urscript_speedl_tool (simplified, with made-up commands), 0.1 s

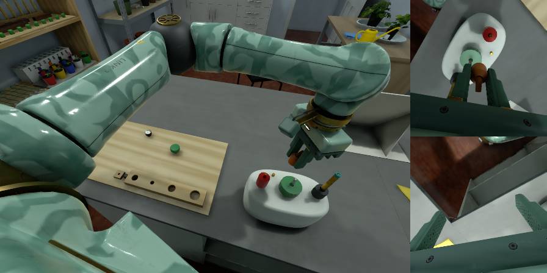R 368 408 -57, 0 100 0, -82 0 57, 110. L 215 339 242, -2 100 0, -17 0 99, 24. Base. Head 35 47. Camera 597, 0 74 68, 100 0 0

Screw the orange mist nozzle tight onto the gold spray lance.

right: speedl(in_tool([0.000, 0.000, 0.000, 0.00, 0.00, 0.00]), a=5)
right: rq_move(0)
left: speedl(in_tool([-0.210, -0.081, -0.074, -0.03, 0.00, 0.43]), a=5)
left: rq_move(254)
set_base([0.000, 0.000, 0.00])
set_head([0.00, 0.00])
